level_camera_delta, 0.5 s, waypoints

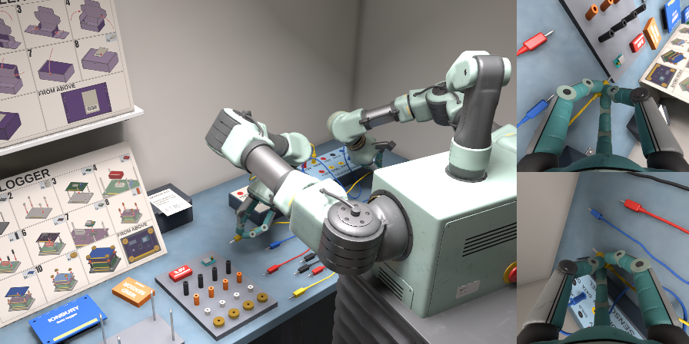R 356 842 1535, 53 74 40, -60 67 -44, 3, tips 0 -5 144, 12 4 146, -10 3 147. L -39 844 1200, -53 75 -40, -59 -66 -46, 2, tips 0 5 143, 10 -1 144, -11 -1 144. Base. Camera 910, 0 49 87, 100 0 0

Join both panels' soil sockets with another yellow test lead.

R500500500499501501497t500508495i482493490m518492489 L500499500500500499498t500495497i485504492m514502493 B500500500
